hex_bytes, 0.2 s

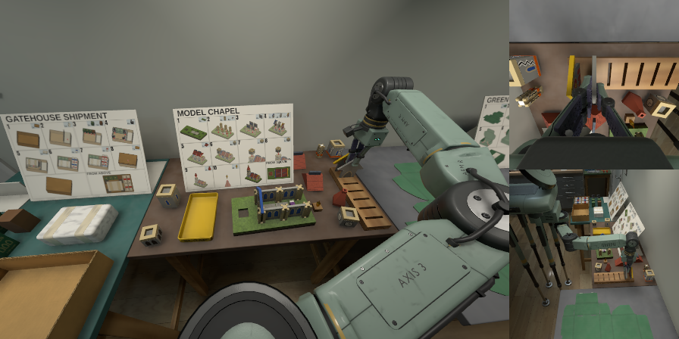R 365 400 478, 0 100 0, 8 0 -100, 6. Base. Head -5 43. Camera 1345, 0 68 73, 100 0 0

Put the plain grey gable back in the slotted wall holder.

7FF7FF7CA800800800FF4800800800800800
